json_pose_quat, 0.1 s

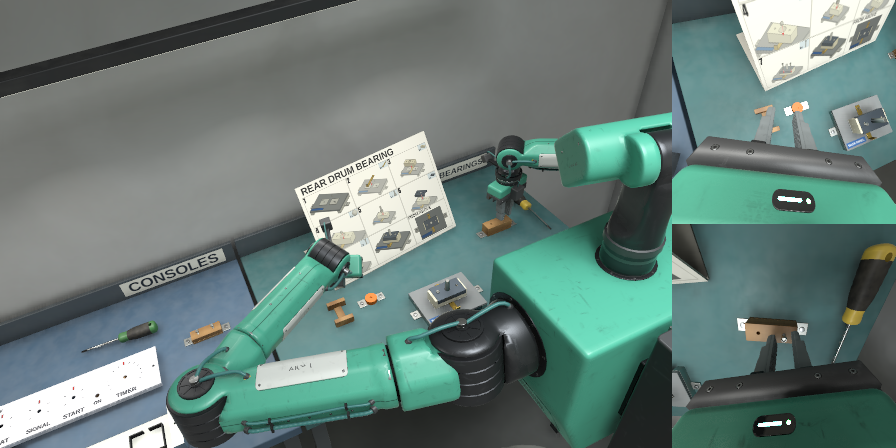R 621 -243 53, 0 0 -100, 26 -97 0, 22. L 529 286 165, 51 -29 -81, -46 -89 2, 27. Base. Camera -304 523 1074, 73 -21 -66, -37 -92 -12
{"right": {"position": [0.621, -0.243, 0.053], "rotation": [0.001, -0.992, -0.129, 0.000], "gripper": 0.022}, "left": {"position": [0.529, 0.286, 0.165], "rotation": [0.082, 0.924, -0.224, 0.298], "gripper": 0.027}, "base": [0.000, 0.000, 0.000]}

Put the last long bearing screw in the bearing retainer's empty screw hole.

{"right": {"position": [0.621, -0.242, 0.053], "rotation": [0.001, -0.991, -0.134, 0.000], "gripper": 0.000}}
